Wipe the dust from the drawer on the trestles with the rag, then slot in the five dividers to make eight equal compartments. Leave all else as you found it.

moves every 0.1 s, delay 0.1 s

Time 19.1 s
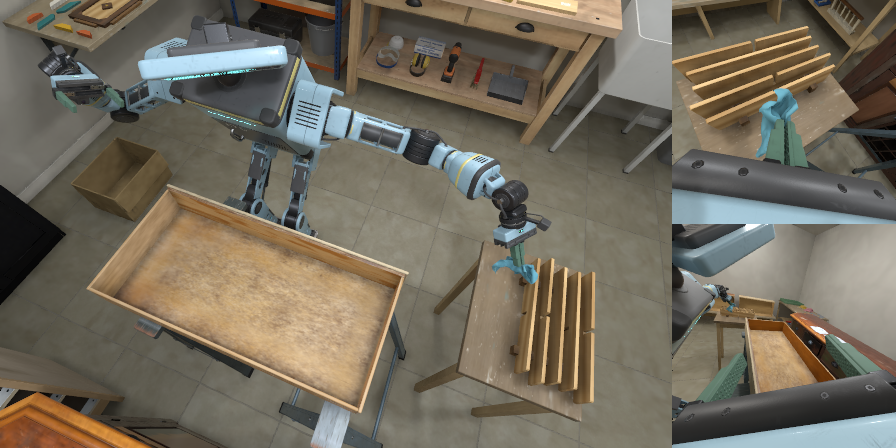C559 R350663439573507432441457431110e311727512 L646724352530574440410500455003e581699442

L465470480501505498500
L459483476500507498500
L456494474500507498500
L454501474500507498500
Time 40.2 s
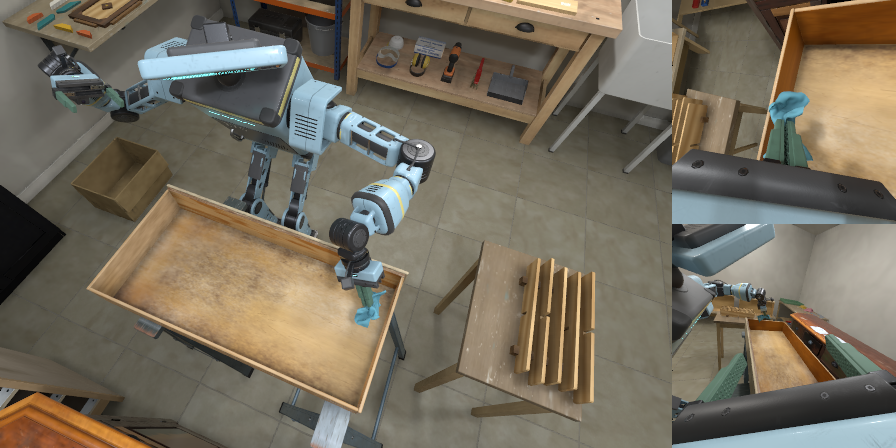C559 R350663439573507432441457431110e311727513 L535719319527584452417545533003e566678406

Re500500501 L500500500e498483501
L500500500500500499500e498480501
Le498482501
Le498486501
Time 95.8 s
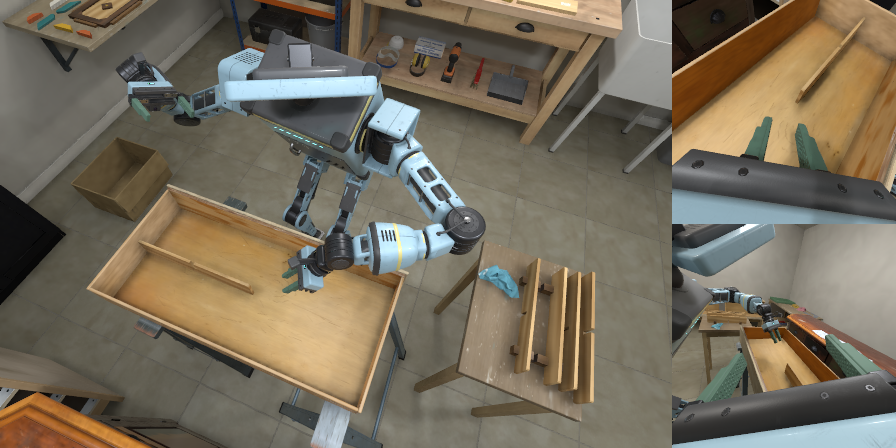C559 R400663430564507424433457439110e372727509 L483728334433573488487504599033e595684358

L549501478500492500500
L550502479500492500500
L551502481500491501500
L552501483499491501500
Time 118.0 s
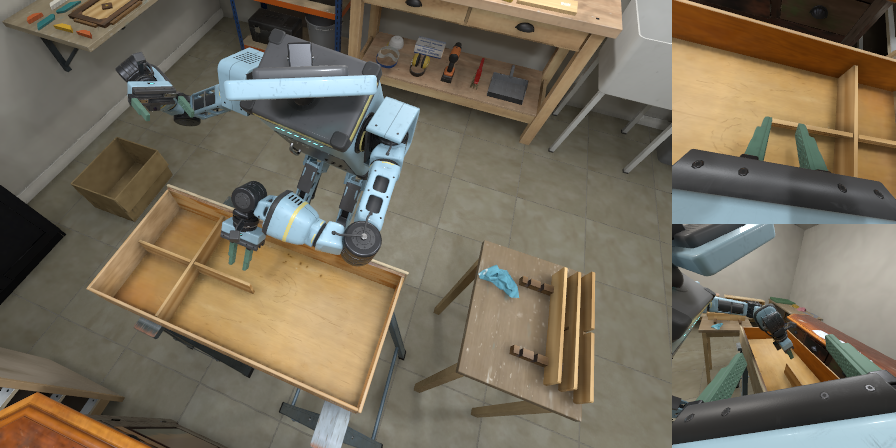C559 R400663430564507424433457439110e372727508 L448727347476582448408499540034e536692348

L546502473
L545502473498500500500
L545502472498501501500e555497502
L544502472e553499506
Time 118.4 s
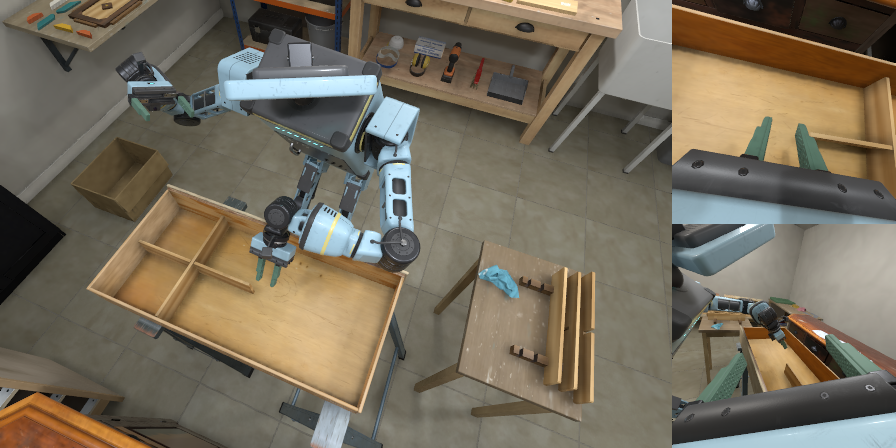C559 R400663430564507424433457439110e372727509 L468728335475580446409499541034e560693347

L545501471499500500500e551504510
L545502471498500500500e549503513
L544502472e547498515
L545501473499501501500e547496519
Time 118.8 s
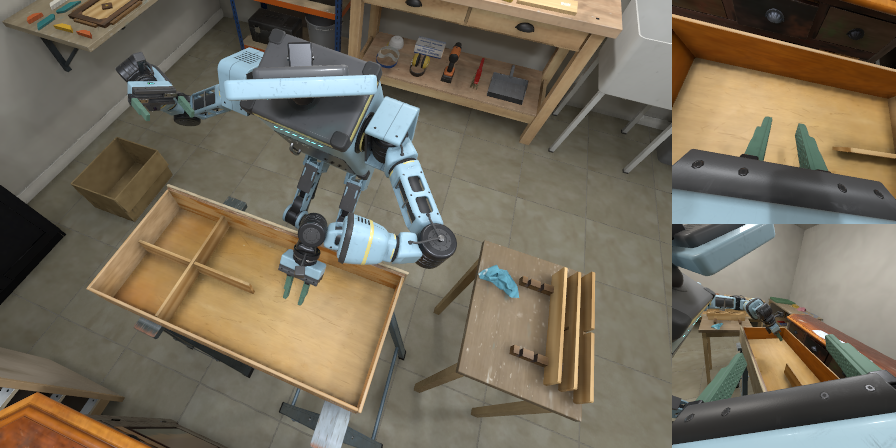C559 R400663430564507424433457439110e372727508 L488729322474579444409499542034e582693352

L546501474498501501500e543494521
L547502476
L548501479498500500500
L550501483498500501500
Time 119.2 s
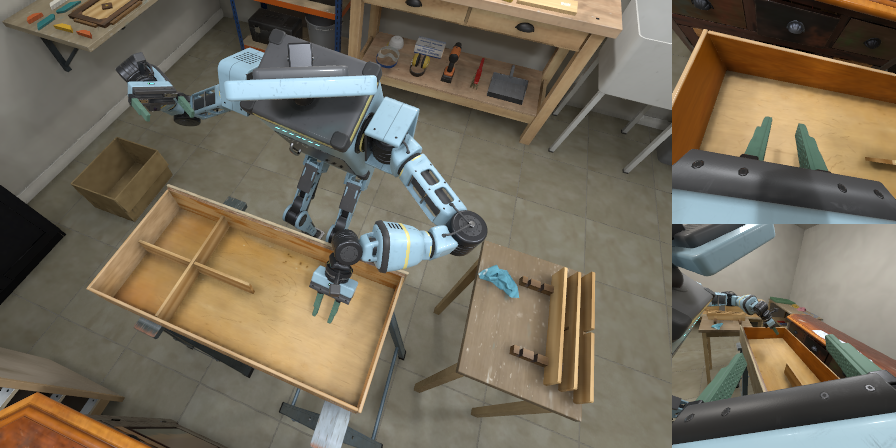C559 R401663430564507424433457439110e372727509 L509729311472577443410499543034e601691362

L550502486499501501500
L551501490499501501500
L552502493498501500500
L552502498498501500500
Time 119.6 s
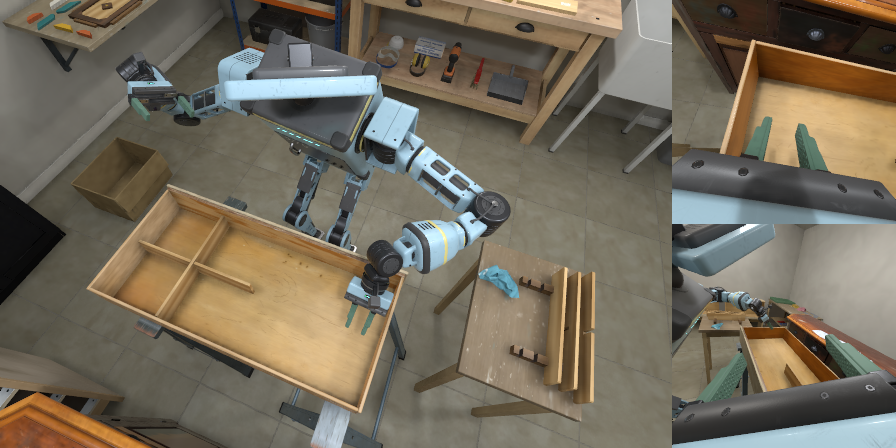C559 R401663430564507424433457439110e372727508 L531730305471576441410499544034e617687377

L553501501498500501500
L553501505
L551502508499501501500
L552502509499501501500e518487542
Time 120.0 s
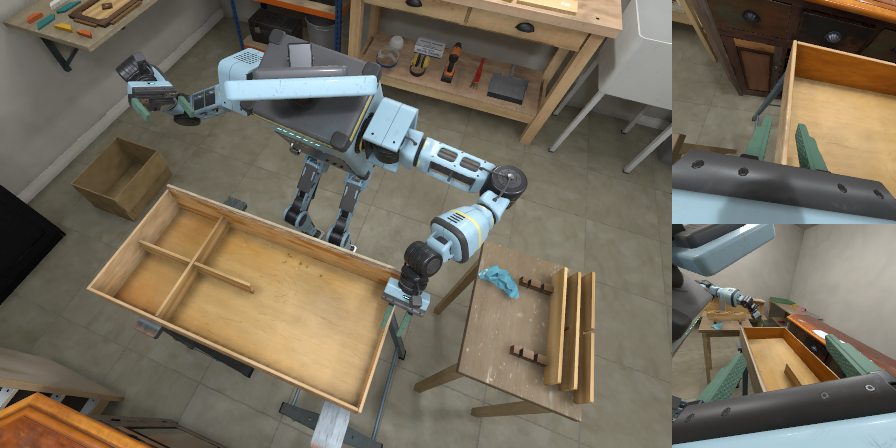C559 R401663430564507424433457439110e372727508 L554730306469574440410499545034e628679395

L552502510498501500500
L551502509
L552502508499500501500
L552501505498501501500e506495530
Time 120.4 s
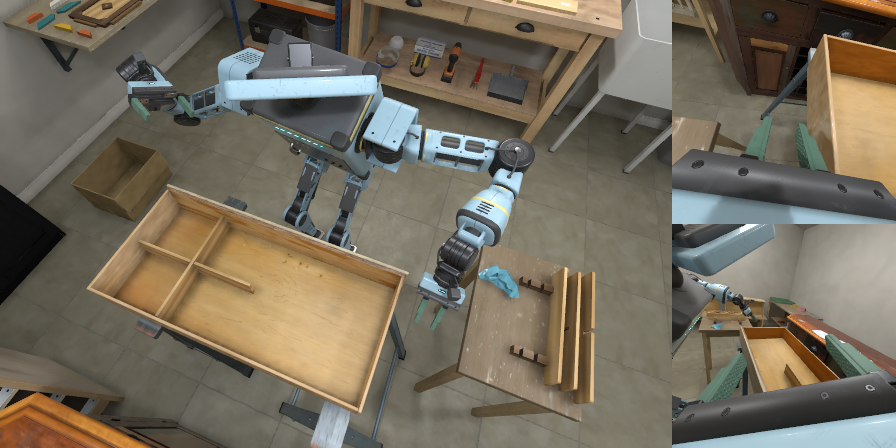C559 R401663430564507424433457439110e372727509 L577731310468572438411500546034e633674411

L552502503e505503525
L552502501499501501500
L552502500498501501500
L552502498498501501500
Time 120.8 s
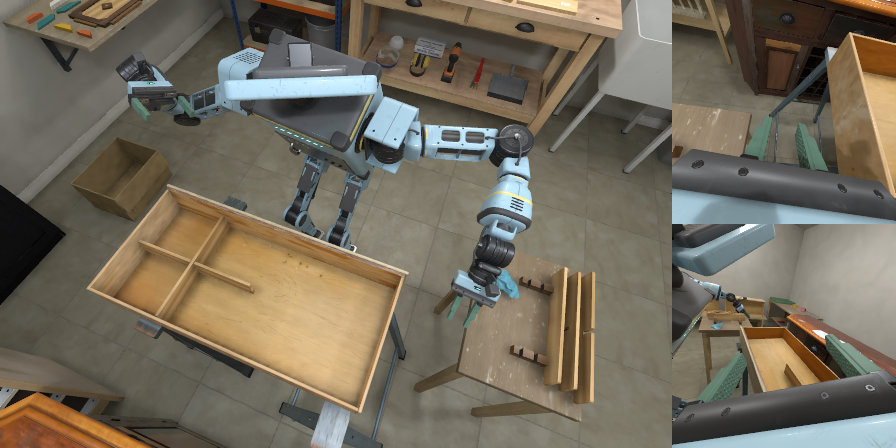C559 R400663430564507424433457439110e372727508 L601731311466570437411499546034e634677420

L552502496498501501500e501518504
L551502494498501500500e501521497
L552501492498501500500
L552501490498501501500
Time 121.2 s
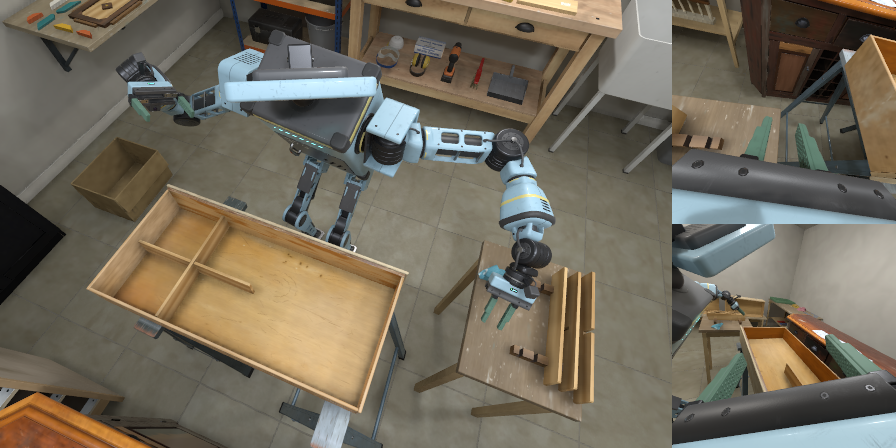C559 R401662430564507424433457440110e373726508 L624731309465567435412500548034e635685420

L551504491
L549501491498500500500
L543502492498500500500
L528501495e495506480
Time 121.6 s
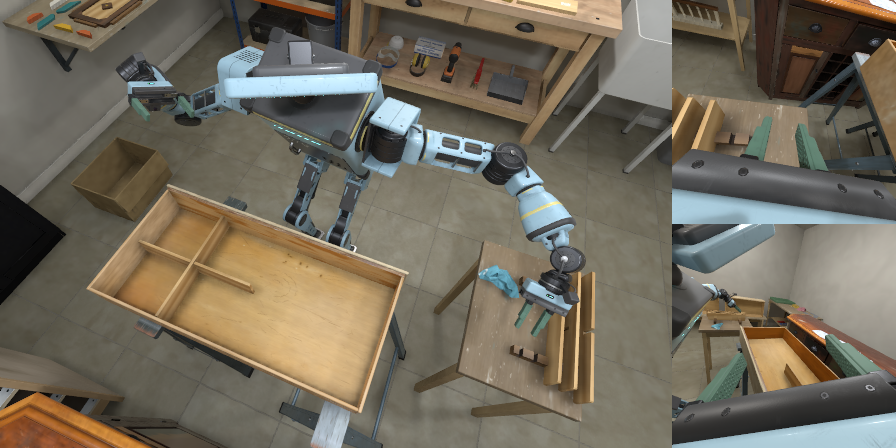C559 R401663430564507424433457439110e373727508 L645733304463565434413500549034e633688409

L513500498
hold
L501500500499500500500
hold
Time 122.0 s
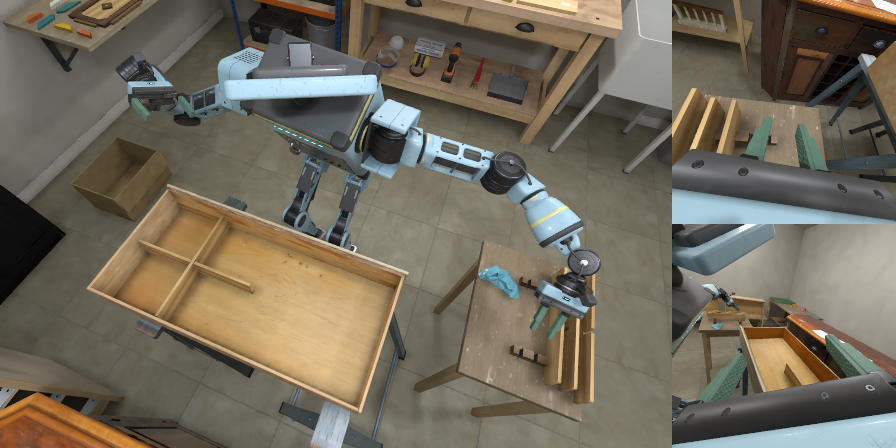C559 R400663430564507424433457439110e372727509 L651733304463565433413500549034e632689406

hold
hold
B499504502
B498510505
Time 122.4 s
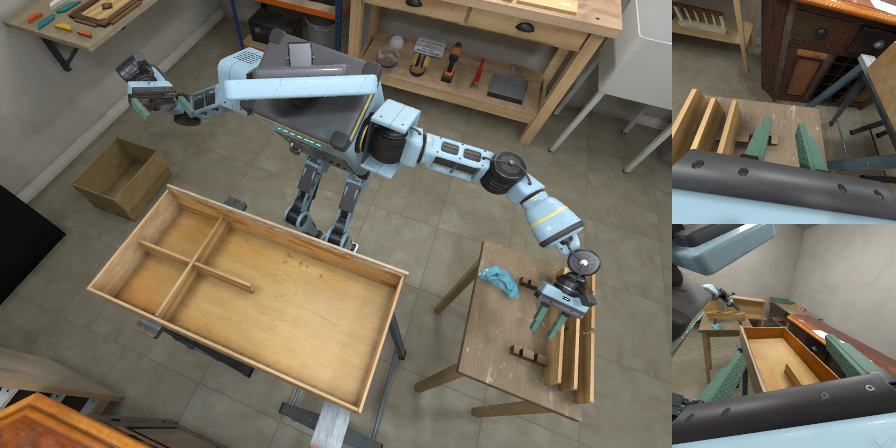C559 R401663430564507424433457439110e373727508 L651733304463564433413500549034e633689407

B497517508
B495524511
B494529514
B494531515
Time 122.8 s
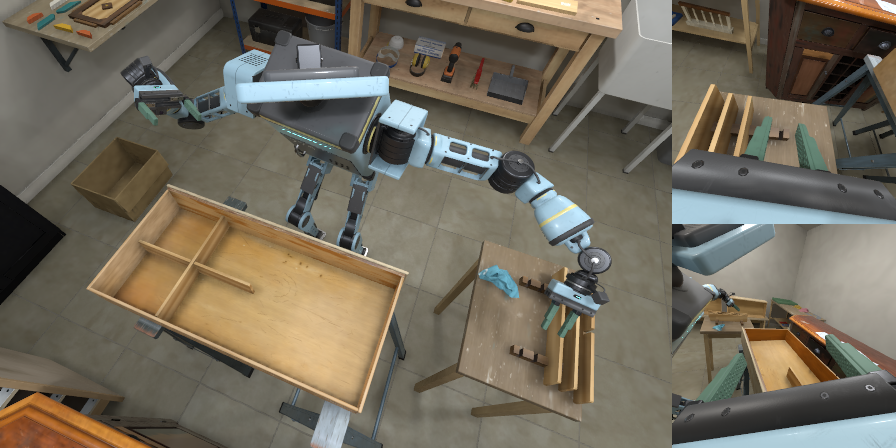C559 R410663425566507426435458437110e381727501 L664733305465564432411500546034e644689408

B494533516
B493533516
B493532516
B494530514
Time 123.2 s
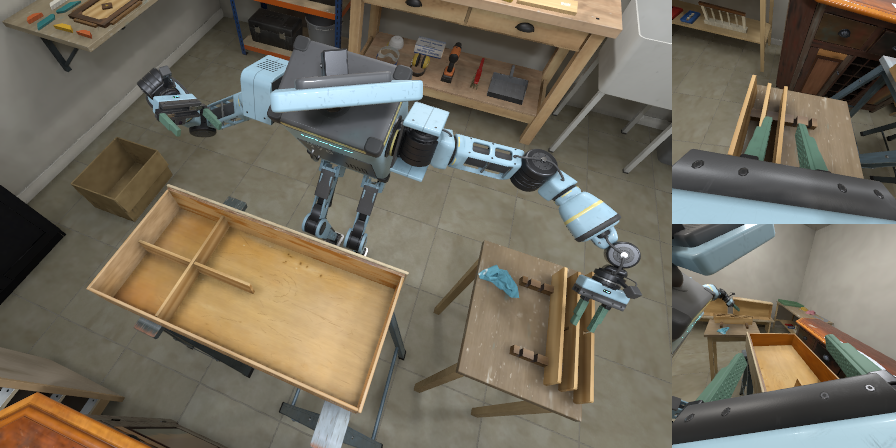C559 R427663416570507429438457434110e394727491 L686733309468564430409500542034e661689411

B495526513
B496521510
B497515507
B498508504
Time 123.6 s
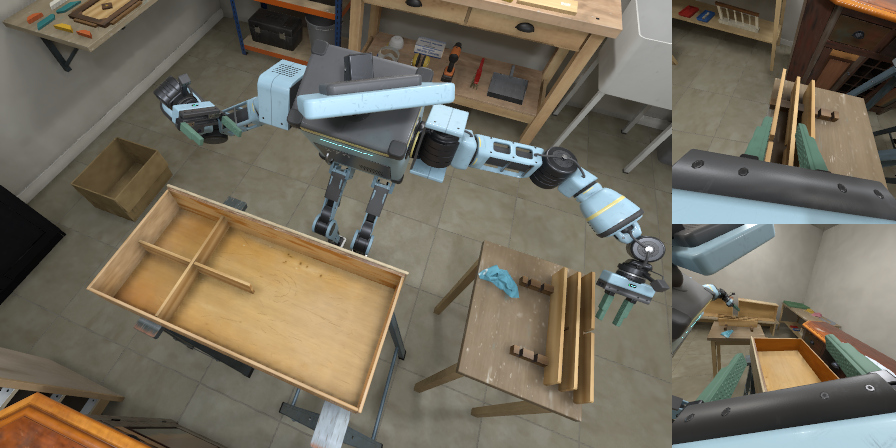C559 R440663410572507431440457432110e403727484 L703733312470564429408500539034e673689413

L499498500
hold
hold
hold
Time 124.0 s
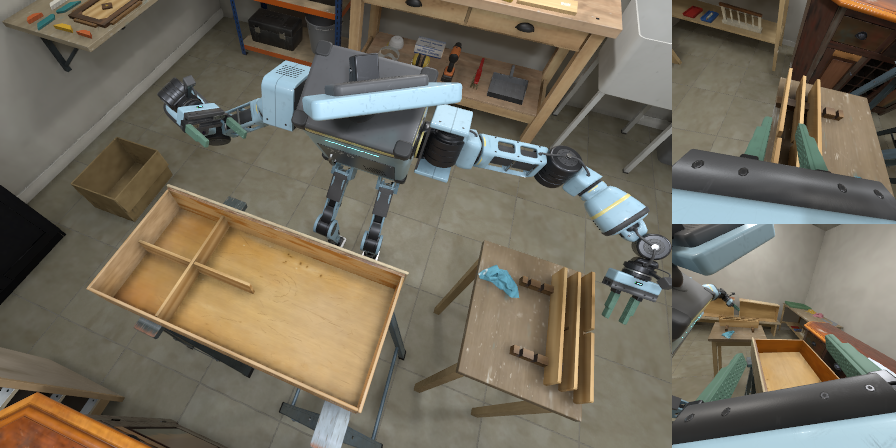C559 R441663409573507432440457432110e403727484 L704732313471564429408500538034e673689413

hold
hold
hold
L501519503507500497500
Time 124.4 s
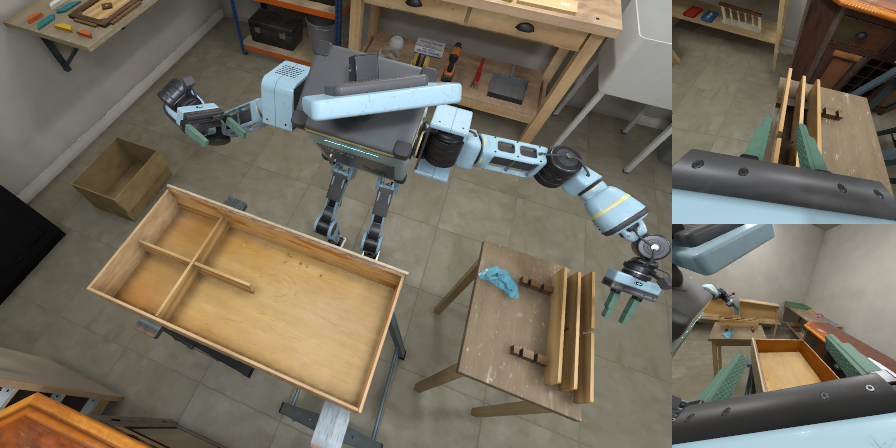C559 R441663409573507432440457432110e404727484 L704733313471564429408500538034e674689413

L502539506514500494500
L501545506514500495500
L501543505510500496500
L501536503505500498500
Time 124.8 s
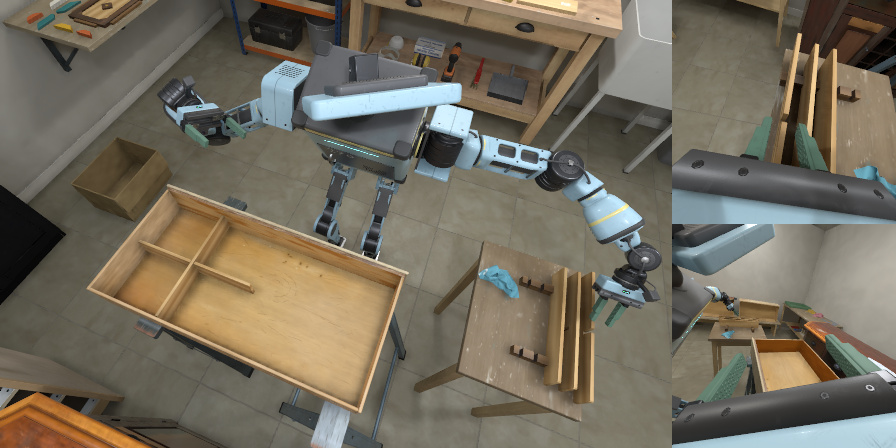C559 R441663409573507432440457432110e404727484 L705751315476578442408500538034e672688406

L500527501
L500515500
hold
hold
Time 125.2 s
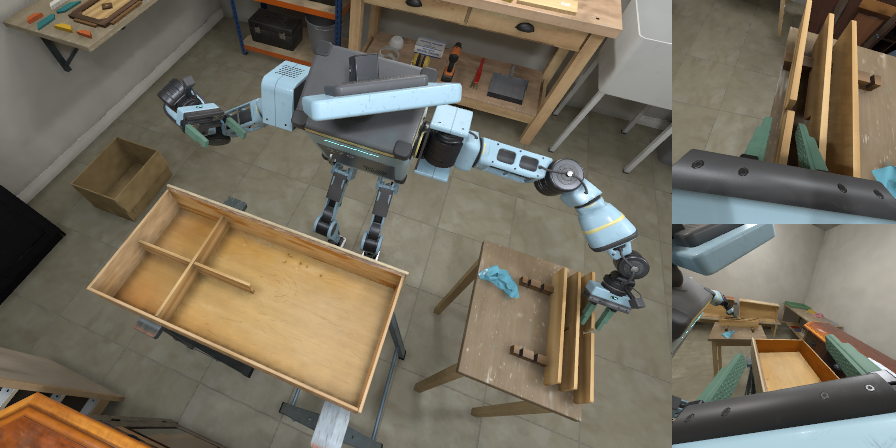C559 R441663409573507432440457432110e404727484 L705758316476579443408500538034e671690403

L500500500500500500466
L500500500
hold
hold
hold
